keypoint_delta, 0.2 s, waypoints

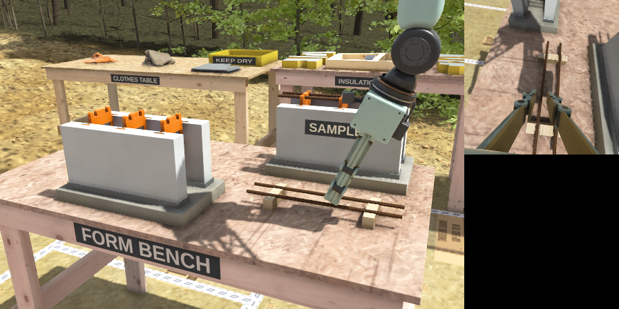R 225 412 906, -36 92 17, 43 0 90, 30. Base. Camera 1185, -1 33 94, 100 3 0

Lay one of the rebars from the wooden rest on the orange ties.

R499500500500501496504501504 B500500500
